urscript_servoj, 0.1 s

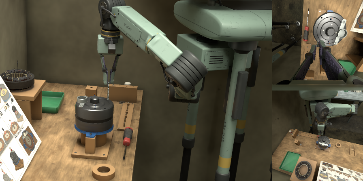R joints -67 114 49 124 46 106 -149, 505 -32 239, 1 0 -100, 97 -24 1, 8. Torso joints 598. Base. Camera 954 1372 768, -34 -87 -36, -94 34 6
servoj([-1.1676, 1.9896, 0.8570, 2.1605, 0.8083, 1.8454, -2.5938])
rq_move(238)
set_torso([0.598])
set_base([0.000, 0.000, 0.0000])

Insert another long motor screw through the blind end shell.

servoj([-1.1795, 1.9589, 0.8917, 2.2183, 0.8438, 1.8012, -2.6003])
rq_move(255)
set_base([0.000, 0.000, -0.0001])
